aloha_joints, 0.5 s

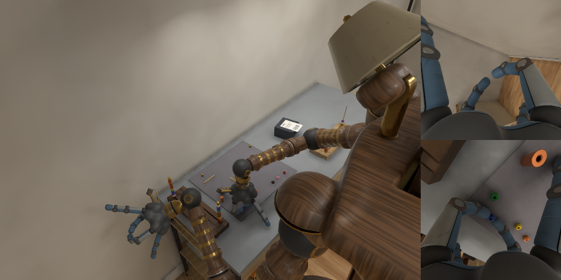R joints 32 53 -97 113 53 -98 169, 511 5 848, 0 0 -100, 2 -100 0, 13, tips 0 -16 162, 144 0 159, 0 16 162, -144 0 159. L joints 68 22 -75 123 -43 -97 127, 646 510 1065, 43 83 -36, 79 -54 -28, 12, tips 0 16 163, 144 0 159, 0 -16 163, -143 0 160. Torso joints 392. Base. Camera -98 653 2023, 60 -49 -63, -69 -72 -10
[1.191, 0.376, -1.303, 2.145, -0.754, -1.699, 2.214, 0.06, 0.000, 0.016, 0.163, 0.144, 0.000, 0.159, 0.000, -0.016, 0.163, -0.143, 0.000, 0.160, 0.565, 0.922, -1.687, 1.966, 0.924, -1.718, 2.943, 0.07, 0.000, -0.016, 0.162, 0.144, 0.000, 0.159, 0.000, 0.016, 0.162, -0.144, 0.000, 0.159, 0.392, 0.000, 0.000, 0.000]

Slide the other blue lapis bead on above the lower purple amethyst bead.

[1.192, 0.376, -1.303, 2.146, -0.754, -1.699, 2.214, 0.06, 0.000, 0.016, 0.163, 0.146, 0.000, 0.157, 0.000, -0.015, 0.162, -0.147, 0.000, 0.156, 0.560, 0.933, -1.654, 1.994, 0.948, -1.755, 2.953, 0.00, 0.000, -0.012, 0.160, 0.130, 0.000, 0.169, 0.000, 0.010, 0.158, -0.128, 0.000, 0.170, 0.393, 0.000, 0.000, 0.000]
